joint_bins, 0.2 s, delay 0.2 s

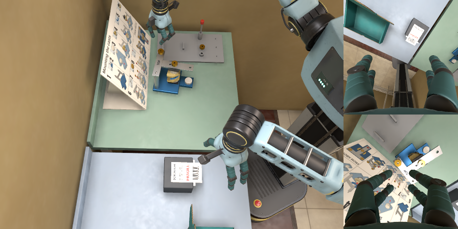R joints -31 127 -10 78 -43 60 54, 437 -564 248, 1 -1 -100, -31 95 -1, 33, tips 18 -25 131, 19 25 131, -19 24 131, -19 -24 131. L joints 109 13 -94 70 -73 97 -33, 519 32 386, 0 0 -100, 0 -100 0, 112, tips 19 66 131, 19 -66 131, -19 -66 131, -19 66 131. Torso joints 851. Camera 774 197 1139, -22 -42 -88, -90 43 2

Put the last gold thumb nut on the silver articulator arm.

168 136 92 149 129 130 194 76 128 128 128 128 128 128 128 128 128 128 128 128 128 128 128 128 128 128 128 255 128 128 128 128 128 128 128 128 128 128 128 128 127
